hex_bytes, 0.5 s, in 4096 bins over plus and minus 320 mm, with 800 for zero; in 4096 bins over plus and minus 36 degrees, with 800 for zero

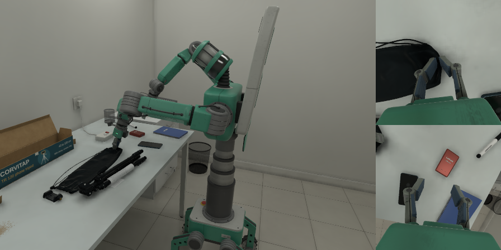R -254 480 1580, -33 94 7, 19 0 98, 60. L -403 623 1379, -31 95 7, 24 0 97, 7. Base. Camera 638, 2 32 95, 100 -5 0

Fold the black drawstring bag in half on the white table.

8008008008008008007BE800800800800800800FAB800800800
